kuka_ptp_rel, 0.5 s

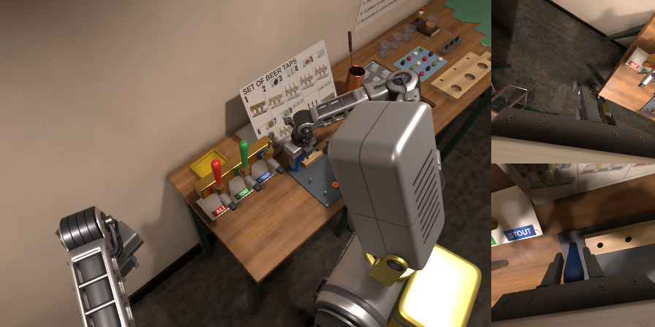R joints 101 65 -124 109 -93 66 -123, 395 -320 59, 0 0 -100, -23 -97 0, 37. L joints 135 49 -121 84 -63 99 -151, 460 315 353, 0 0 -100, 0 -100 0, 26. Torso joints 473. Base. Camera 119 333 1052, 35 -45 -82, -81 -59 -3

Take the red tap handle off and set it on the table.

R: PTP_REL {A1 1.42, A2 0.73, A3 0.76, A4 0.82, A5 0.83, A6 1.89, A7 -0.21}
R: GRIP(46.0)
L: PTP_REL {A1 0.03, A2 0.05, A3 0.00, A4 0.06, A5 -0.01, A6 0.00, A7 0.02}
